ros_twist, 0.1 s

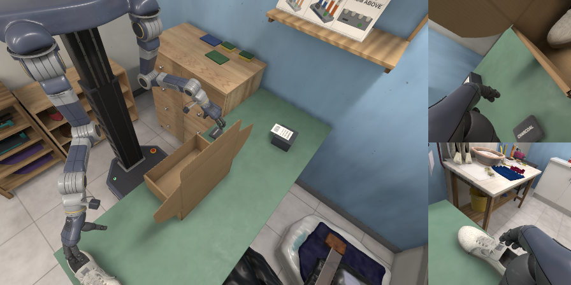R 518 -445 932, 34 13 -93, 32 -95 -1, 96, tips 15 -10 124, 21 103 125, 4 104 126, -13 104 122, -28 102 103. L 419 306 902, -4 27 -96, -99 -14 0, 96, tips 15 12 123, 23 -106 124, 6 -106 125, -10 -40 66, -21 -39 60. Base. Camera 893 -340 1769, -35 50 -79, 75 66 8

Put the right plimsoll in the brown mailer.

right_twist: {linear: {x: 0.018, y: -0.208, z: -0.058}, angular: {x: -0.02, y: -0.03, z: -0.56}}
right_gripper: {position: 0.096}
right_thumb: {thumb_x: 0.000, thumb_y: 0.000, thumb_z: 0.000}
right_index: {index_x: 0.000, index_y: 0.000, index_z: 0.000}
right_middle: {middle_x: 0.000, middle_y: 0.000, middle_z: 0.000}
right_ring: {ring_x: 0.000, ring_y: 0.000, ring_z: 0.000}
right_little: {little_x: 0.000, little_y: 0.000, little_z: 0.000}
left_twist: {linear: {x: 0.000, y: 0.000, z: 0.000}, angular: {x: 0.00, y: 0.00, z: 0.00}}
left_gripper: {position: 0.096}
left_thumb: {thumb_x: 0.000, thumb_y: 0.000, thumb_z: 0.000}
left_index: {index_x: 0.000, index_y: 0.000, index_z: 0.000}
left_middle: {middle_x: 0.000, middle_y: 0.000, middle_z: 0.000}
left_ring: {ring_x: 0.000, ring_y: 0.000, ring_z: 0.000}
left_little: {little_x: 0.000, little_y: 0.000, little_z: 0.000}
cmd_vel: {linear: {x: 0.000, y: 0.000}, angular: {z: 0.00}}
